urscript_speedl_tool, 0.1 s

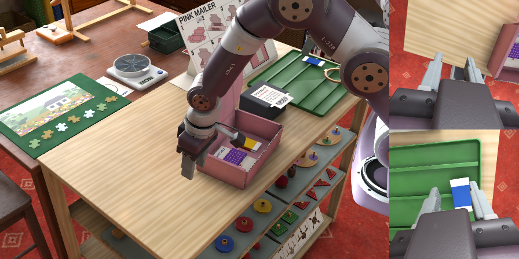R 426 822 1502, -23 96 14, 56 2 83, 52. L -5 724 758, -12 99 7, 55 0 84, 40. Base. Camera 1689, 0 63 78, 100 0 0

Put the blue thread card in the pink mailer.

speedl(in_tool([0.006, 0.009, -0.004, 0.00, 0.00, 0.00]), a=5) # right
rq_move(114) # right
speedl(in_tool([0.000, 0.000, 0.000, 0.00, 0.00, 0.00]), a=5) # left
rq_move(146) # left
set_base([0.000, 0.000, 0.00])
